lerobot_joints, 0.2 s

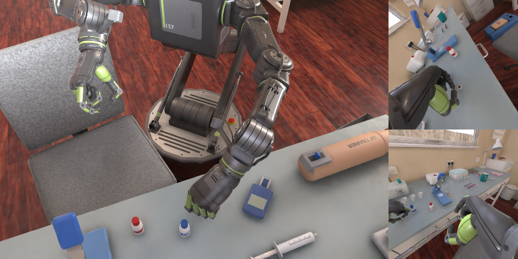R joints 107 13 -83 72 -112 61 -94, 635 70 185, 19 55 -81, 98 -17 11, 21, tips 17 22 106, 16 73 108, 6 44 74, -10 41 66, -22 40 59. L joints 92 34 -76 33 99 -63 -41, 705 350 21, 12 4 -99, -83 55 -8, 0, tips 18 -35 107, 19 -54 108, 7 -44 64, -10 -41 58, -22 -41 53. Torso joints 173. Camera 1031 474 720, -59 -27 -76, -41 91 -1
{"right_j1.pos": 106.7, "right_j2.pos": 13.0, "right_j3.pos": -83.1, "right_j4.pos": 71.8, "right_j5.pos": -111.6, "right_j6.pos": 61.1, "right_j7.pos": -93.6, "right_grip.pos": 22, "right_thumb_x.pos": 16.7, "right_thumb_y.pos": 21.7, "right_thumb_z.pos": 106.2, "right_index_x.pos": 16.5, "right_index_y.pos": 72.7, "right_index_z.pos": 108.1, "right_middle_x.pos": 6.1, "right_middle_y.pos": 43.5, "right_middle_z.pos": 74.1, "right_ring_x.pos": -9.8, "right_ring_y.pos": 40.7, "right_ring_z.pos": 66.3, "right_little_x.pos": -21.8, "right_little_y.pos": 39.6, "right_little_z.pos": 59.1, "left_j1.pos": 91.9, "left_j2.pos": 34.3, "left_j3.pos": -75.8, "left_j4.pos": 33.1, "left_j5.pos": 99.2, "left_j6.pos": -63.2, "left_j7.pos": -40.8, "left_grip.pos": 0, "left_thumb_x.pos": 17.8, "left_thumb_y.pos": -34.8, "left_thumb_z.pos": 106.5, "left_index_x.pos": 19.1, "left_index_y.pos": -54.5, "left_index_z.pos": 108.0, "left_middle_x.pos": 6.7, "left_middle_y.pos": -44.5, "left_middle_z.pos": 64.5, "left_ring_x.pos": -10.3, "left_ring_y.pos": -41.5, "left_ring_z.pos": 57.9, "left_little_x.pos": -21.5, "left_little_y.pos": -40.6, "left_little_z.pos": 52.6, "t1.pos": 173.2}

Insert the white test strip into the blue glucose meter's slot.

{"right_j1.pos": 106.7, "right_j2.pos": 13.0, "right_j3.pos": -83.1, "right_j4.pos": 71.9, "right_j5.pos": -111.6, "right_j6.pos": 61.2, "right_j7.pos": -93.6, "right_grip.pos": 22, "right_thumb_x.pos": 16.5, "right_thumb_y.pos": 20.7, "right_thumb_z.pos": 105.9, "right_index_x.pos": 16.3, "right_index_y.pos": 72.6, "right_index_z.pos": 108.0, "right_middle_x.pos": 6.1, "right_middle_y.pos": 43.5, "right_middle_z.pos": 74.0, "right_ring_x.pos": -9.8, "right_ring_y.pos": 40.7, "right_ring_z.pos": 66.4, "right_little_x.pos": -21.4, "right_little_y.pos": 39.5, "right_little_z.pos": 58.4, "left_j1.pos": 92.4, "left_j2.pos": 39.5, "left_j3.pos": -78.7, "left_j4.pos": 44.5, "left_j5.pos": 94.3, "left_j6.pos": -60.2, "left_j7.pos": -26.4, "left_grip.pos": 0, "left_thumb_x.pos": 18.4, "left_thumb_y.pos": -38.9, "left_thumb_z.pos": 104.8, "left_index_x.pos": 19.1, "left_index_y.pos": -51.4, "left_index_z.pos": 106.4, "left_middle_x.pos": 6.7, "left_middle_y.pos": -44.5, "left_middle_z.pos": 64.4, "left_ring_x.pos": -10.5, "left_ring_y.pos": -41.7, "left_ring_z.pos": 57.7, "left_little_x.pos": -21.1, "left_little_y.pos": -40.6, "left_little_z.pos": 52.7, "t1.pos": 173.2}
